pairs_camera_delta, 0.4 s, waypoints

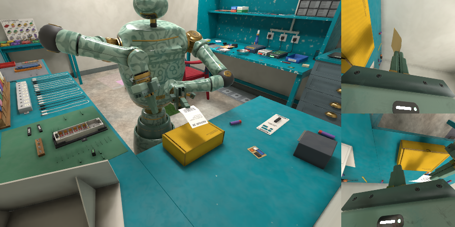R -63 -12 748, 31 91 26, 54 -39 74, 0. L 70 -27 795, 28 50 -82, -1 -85 -52, 0. Base. Camera 578, -1 -85 -53

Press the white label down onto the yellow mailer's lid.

R: position x=+54 y=+21 z=-27 rotation rx=-5.9 ry=-26.7 rz=-16.7 | L: position x=-10 y=+29 z=+15 rotation rx=+0.0 ry=-3.7 rz=-2.3 grip=-1 | base forward=+0 left=+0 turn_left=+0.0
